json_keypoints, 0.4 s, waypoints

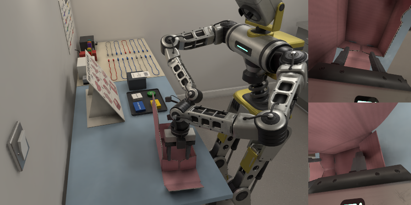R 448 25 60, 63 11 -77, -17 -95 -28, 0. L 461 191 78, 3 -1 -100, -98 18 -3, 61. Base. Camera 744 889 789, -23 -82 -52, -96 29 -3
{"right": {"points": [372.0, 11.3, 152.2, 449.2, 34.4, 62.7, 445.9, 15.5, 57.2]}, "left": {"points": [458.0, 191.7, 197.8, 421.7, 198.1, 76.7, 501.1, 183.2, 79.0]}, "base": [0.0, 0.0, 0.000]}

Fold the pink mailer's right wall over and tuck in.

{"right": {"points": [373.7, 7.4, 124.9, 454.2, 17.7, 36.0, 450.3, -2.0, 32.5]}, "left": {"points": [458.2, 193.0, 181.0, 418.5, 200.8, 60.9, 498.7, 185.6, 61.2]}, "base": [-0.1, -0.1, 0.000]}
